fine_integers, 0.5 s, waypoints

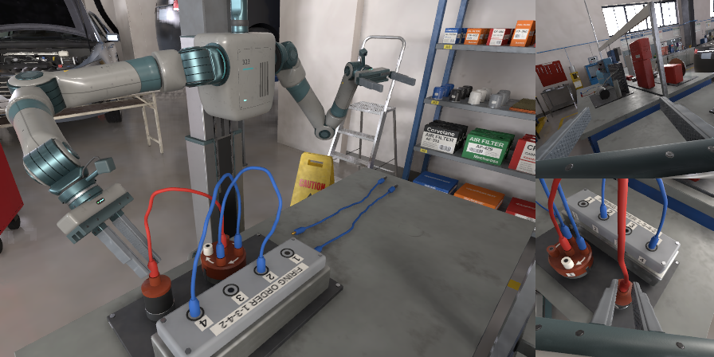R 423 -693 142, 59 24 -77, 38 -92 1, 25. L 553 269 379, 85 -52 -7, -52 -85 -10, 128. Base. Camera 913 -937 573, -55 71 -44, 79 62 1
42278,-69311,14190,-27899,-5547,-10033,2538,55268,26852,37944,19956,-6692,19112,12800,0,0,0

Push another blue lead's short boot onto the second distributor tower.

38066,-68800,19190,-29342,-5944,-6766,2538,55243,26908,37926,19945,-6685,19126,12800,-29,11,3
